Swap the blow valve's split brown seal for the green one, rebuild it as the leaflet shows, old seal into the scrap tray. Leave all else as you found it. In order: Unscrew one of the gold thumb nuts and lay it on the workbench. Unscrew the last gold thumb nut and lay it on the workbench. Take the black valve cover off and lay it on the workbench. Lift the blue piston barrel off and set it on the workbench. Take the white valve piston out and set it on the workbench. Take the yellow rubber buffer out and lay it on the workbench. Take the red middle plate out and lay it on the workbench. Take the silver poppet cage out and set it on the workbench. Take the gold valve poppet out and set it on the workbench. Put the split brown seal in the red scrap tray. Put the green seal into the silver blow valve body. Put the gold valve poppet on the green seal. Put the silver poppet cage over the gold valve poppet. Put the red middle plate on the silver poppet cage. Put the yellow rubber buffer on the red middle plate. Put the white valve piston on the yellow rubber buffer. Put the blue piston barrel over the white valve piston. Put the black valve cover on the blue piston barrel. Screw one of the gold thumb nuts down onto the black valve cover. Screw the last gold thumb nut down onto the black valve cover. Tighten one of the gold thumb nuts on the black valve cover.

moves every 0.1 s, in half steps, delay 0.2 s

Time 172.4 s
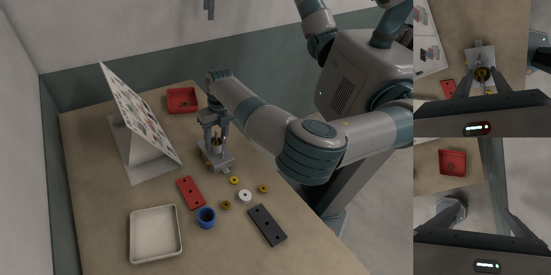C545 R505592538500600500484500599128e585535564 L514661396500600500588500548053e553582321

hold
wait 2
L504500499500500500516
L504498499
hold
hold
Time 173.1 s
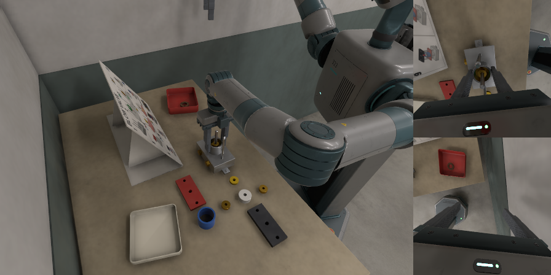C545 R505592538500600500484500599128e585535564 L514662396500600500588500548070e553582321

L501484497
L501458497
L501424497e508460504
L502394499e514440503
L504374499e517430506
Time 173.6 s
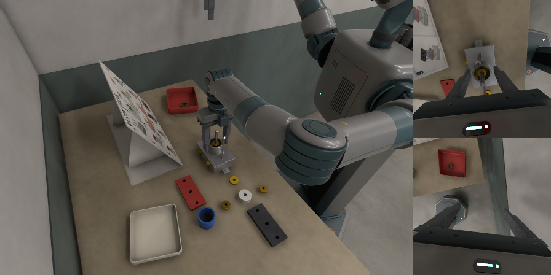C545 R504592538500600500484500599128e585535564 L514659396500600500588500548069e553581321

L504362499e519426510
L494370483
L479388455
L463422422
L450456395
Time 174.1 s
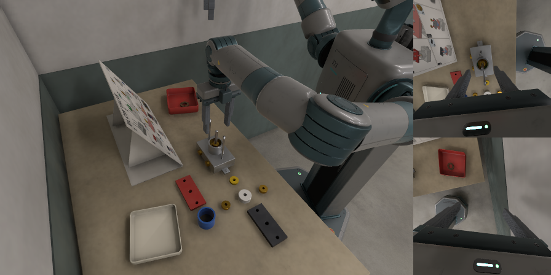C545 R505592538500600500484500599128e585535564 L513633394500600500588500548069e558566321

L444486382
L440510377e520524456
L440532379
L443554387
L452578400
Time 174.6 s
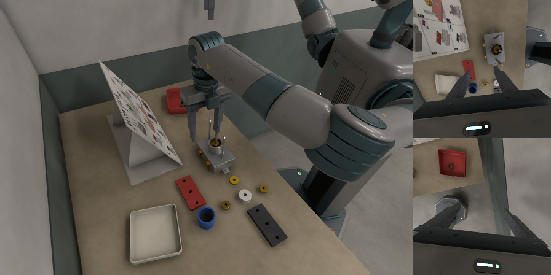C545 R504592537500600500484500599128e585535564 L502629373501600500588499548069e562569313

L460602417
L470618436e498566477
L480626456e497566482
L490620472e494560489
L496604484
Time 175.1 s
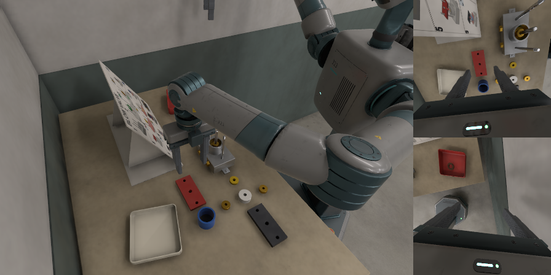C545 R505592537500600500484500599128e585535564 L494649357501600500587499548069e563580307

L500574494
L501542497
L502518499
hold
hold
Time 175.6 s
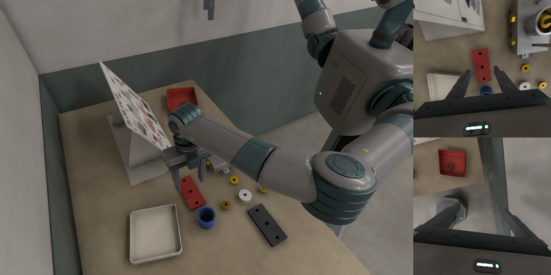C545 R505592538500600500484500599128e585535564 L493663356500600500588500548069e562588306

hold
L504524499
L504548499
L504564499
L501564497
L502546499
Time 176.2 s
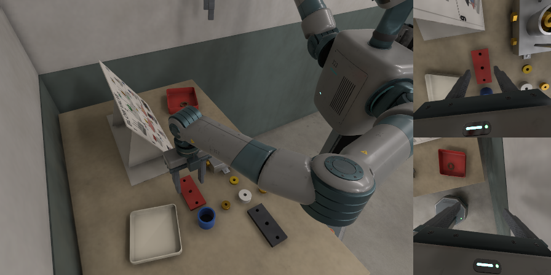C545 R505592538500600500484500599128e585535564 L493668356500600500588500548069e562591306

hold
hold
hold
hold
hold
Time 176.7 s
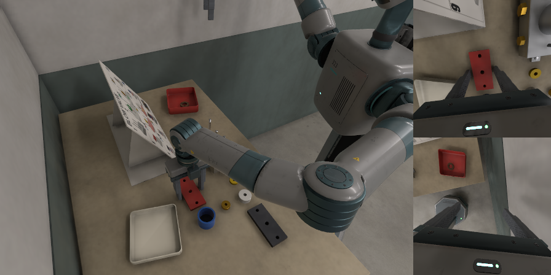C545 R505592538500600500484500599128e585535564 L493675356500600500588500548069e562594306

L501498497501500502479
hold
hold
hold
L502482499500500500500
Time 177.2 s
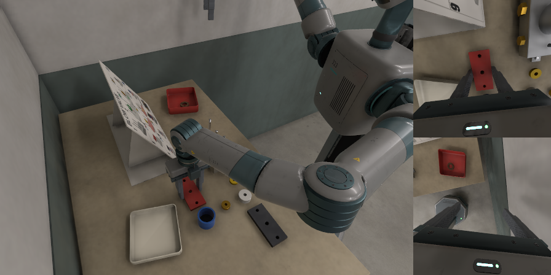C545 R505592538500600500484500599128e585535564 L493675356500600500587500548056e562594306

L502454499500500500490e500474504
L502418499e500454506
L504386500e506440504
L505362502e505432509
L507352506e505428513
L510350515e504428518
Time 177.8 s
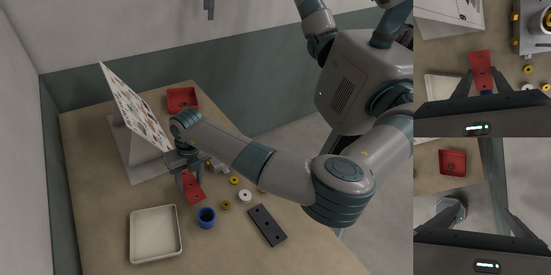C545 R505592538500600500484500599128e585535564 L493660356500600500587500548056e563586306

L517356528e502428523
L530380553e499438526
L548418583e492452531
L562456609e485466535
L567480624e479474542
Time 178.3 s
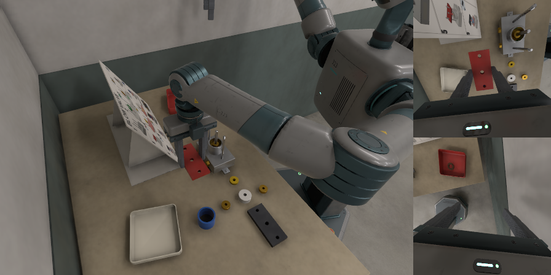C545 R505592538500600500484500599128e585535564 L497635363500600500587501548056e564573309

L571492627e475478548
L571496629e473482553
L567502616e473484553
L554508595
L540512566
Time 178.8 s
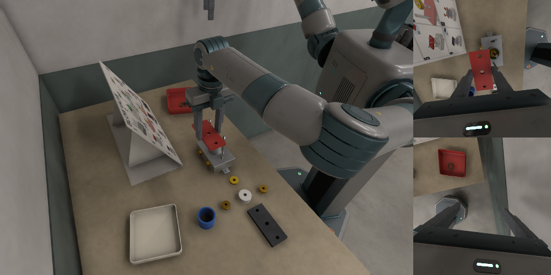C545 R505592538500600500484500599128e585535564 L509633387499600499587501548056e559567318

L525510538
hold
hold
hold
hold
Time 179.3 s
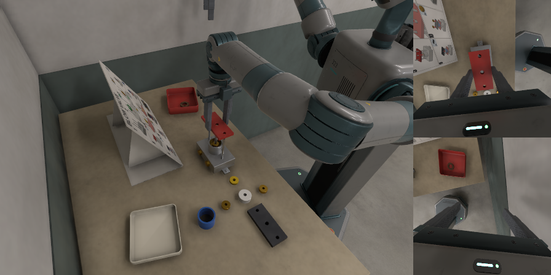C545 R504592537500600500484500599128e585535564 L514635396500600500587500548056e557567322

L502504499
L502510499
L502520499
L502528499
L504544499
L503562497
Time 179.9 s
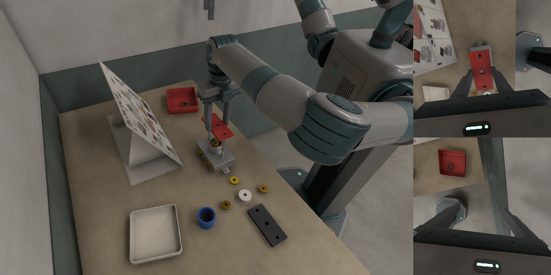C545 R505592538500600500484500599128e585535564 L514637396500600500588500548056e557568322

L503574497
L503580497
L502564499e489536500
L502548499e492526501
L502526499e494516502
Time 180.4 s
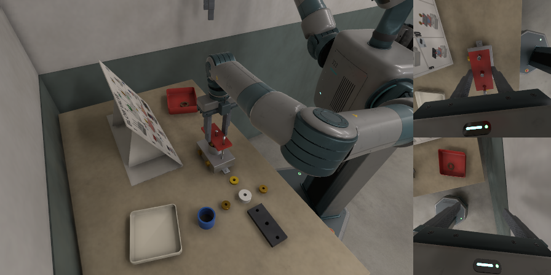C545 R504592538500600500484500599128e585535564 L514651396500600500588500548056e555577321

Le498508501
hold
hold
hold
hold
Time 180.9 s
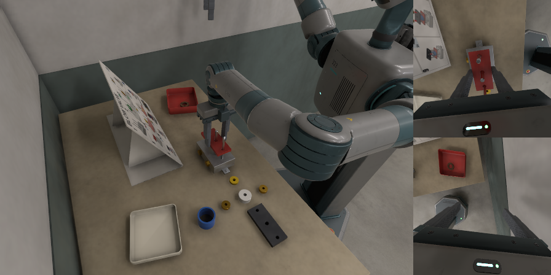C545 R505592538500600500484500599128e585535564 L514655396500600500587500548056e554578321

L504498499500500500514
L504498499500500500509
hold
hold
hold
L501498497500500500505
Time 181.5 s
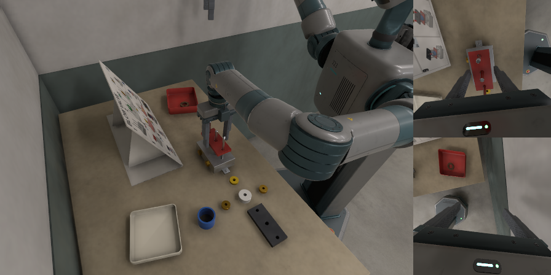C545 R505592538500600500484500599128e585535564 L514655396500600500587500548070e554578321

hold
hold
L502484499
L502458499
L502424499
L504394499
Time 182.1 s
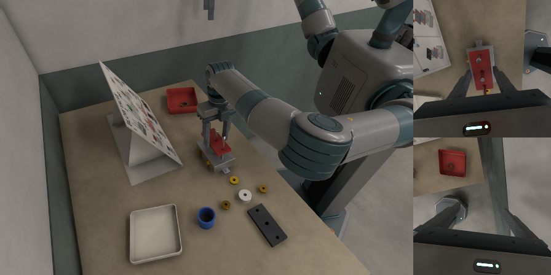C545 R504592538500600500484500599128e585535564 L514653396500600500587500548065e554577322

L514386480e524440491
L531400452
L549428420
L564460395
L570490384
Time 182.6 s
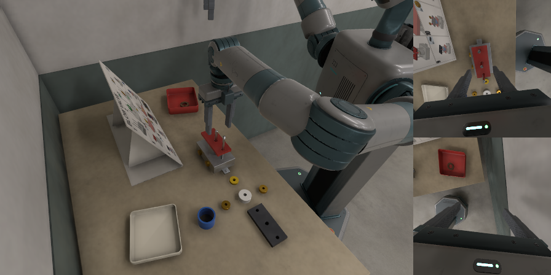C545 R505592538500600500484500599128e585535564 L517634391500600500587500548065e560567317

L570514384e578520399
L558548404e564534414
L543584433e541548438
L528614460e517562460
L515628477
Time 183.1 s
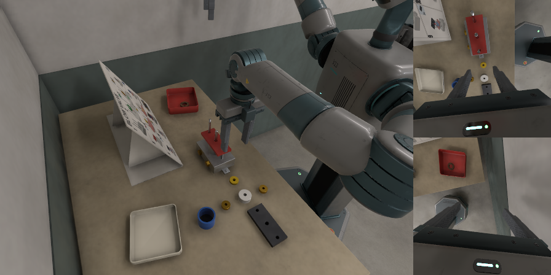C545 R505592537500600500484500599128e585535564 L529638371499600500588500548065e574571299

L508624488
L506606493
L506576498
L504544499
hold
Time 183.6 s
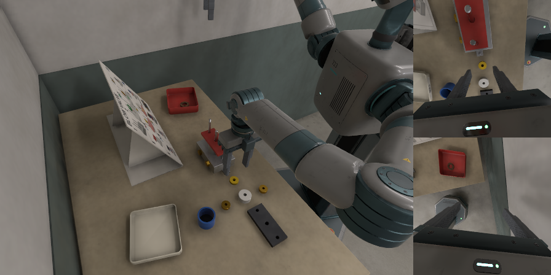C545 R504592538500600500484500599128e585535564 L531659368500600500587500548065e574582296

L502506499
hold
hold
hold
L502522499500500500481
L502546499
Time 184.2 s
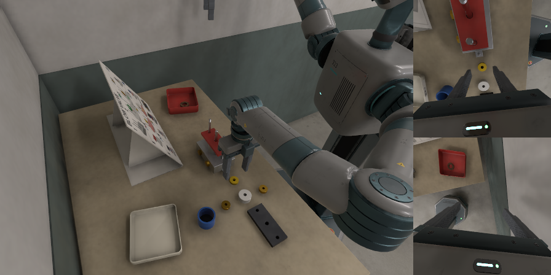C545 R505592538500600500484500599128e585535564 L531663368500600500587500548065e573585295

L504564499e493534498
L504566499e492534501
L504548499e496522500
L502526499501500502500
hold
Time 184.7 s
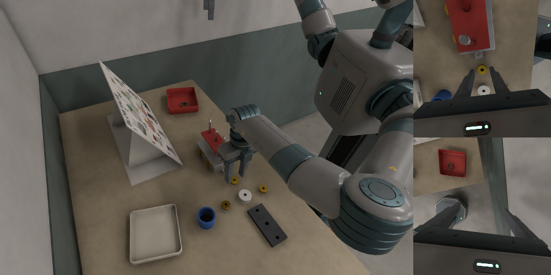C545 R504592538500600500484500599128e585535564 L531673368500600500587500548046e572590295

hold
hold
L501498497500500500481
hold
hold
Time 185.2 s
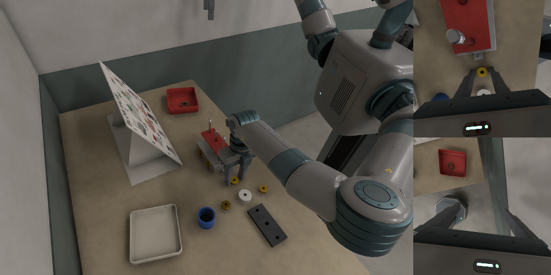C545 R505592538500600500484500599128e585535564 L531675368500600500587500548044e572591295

hold
L502494499
L502470499500500500495
L502440499
L503404501
L503380501
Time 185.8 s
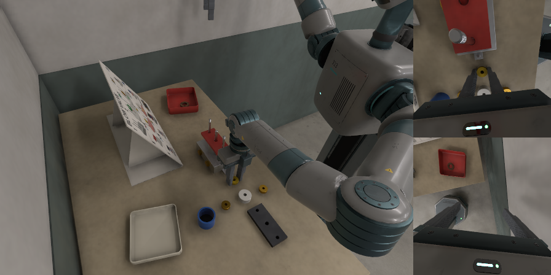C545 R505592538500600500484500599128e585535564 L531674368500600500587500549031e572590295

L500362506e511426507
L497358510e507422514
L491356521e499420526
L485360533e489426538
L471374554e470432558
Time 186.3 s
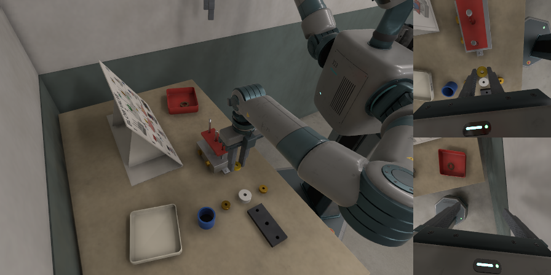C545 R505592537500600500484500599128e585535564 L530649369500600500587500549031e574575297

L459394573e454440577
L446428595e437454596
L438462608
L441506605
L449540592
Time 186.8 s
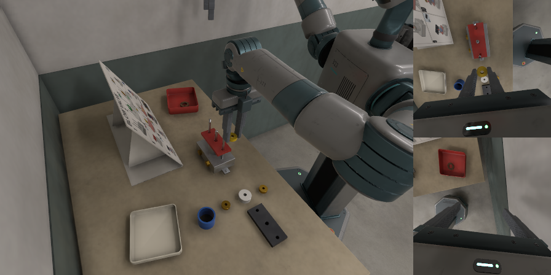C545 R505592538500600500484500599128e585535564 L523628382501600500587500548031e566564312

L467564559
L482568532
L493552511
hold
hold
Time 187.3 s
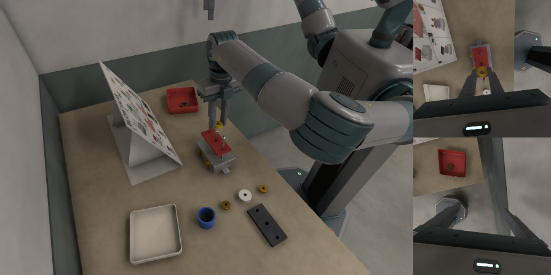C545 R504592538500600500484500599128e585535564 L514637396501600499587500549031e556569322

hold
L504500499
hold
hold
L503506497
